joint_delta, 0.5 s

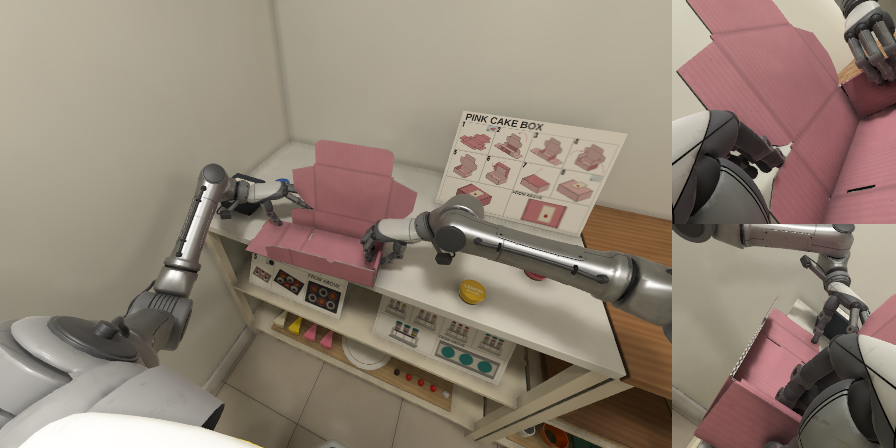R joints 70 33 -76 102 87 -37 -17, 564 116 908, -1 20 -98, -5 98 20, 16, tips 16 36 133, 25 67 135, 7 69 134, -11 73 130. L joints 16 35 20 94 88 -81 -50, 625 402 907, 29 -43 -86, -54 67 -52, 99, tips 9 6 133, 24 -105 137, 6 -113 136, -11 -113 131. Torso joints 731. Base. Head 25 43. Camera 128 33 1435, 66 30 -69, 42 -91 0

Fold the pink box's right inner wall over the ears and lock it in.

R557463462474477422567485t500522492i499489497m499496499r500497500 L498488505484510505479502t500500500i501493498m501501499 T499 B500500500 E499500
